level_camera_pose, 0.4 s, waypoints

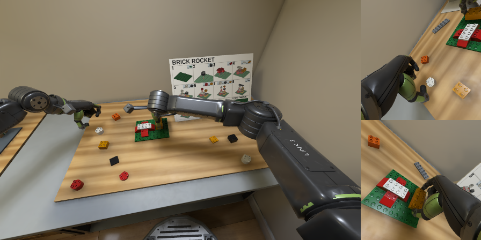R -102 461 435, -1 100 0, -18 0 98, 38, tips 15 12 124, 14 83 125, 7 45 63, -10 43 56, -22 42 51. L -385 431 406, 0 100 0, -31 0 -95, 27, tips 16 -18 106, 16 -77 108, 6 -44 74, -10 -40 66, -22 -39 59. Base. Head -2 46. Camera 522, 0 72 69, 100 0 0
R475615359499600500482500598038t500500500i500500500m500500500r500500500l500500500 L404608351500600500469500405027t500500500i500500500m500500500r500500500l500500500 B500500500 E500500

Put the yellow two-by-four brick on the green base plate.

R474619358498600499482500598022t503538490i505462490l501499501 L404608351500600500469500405028
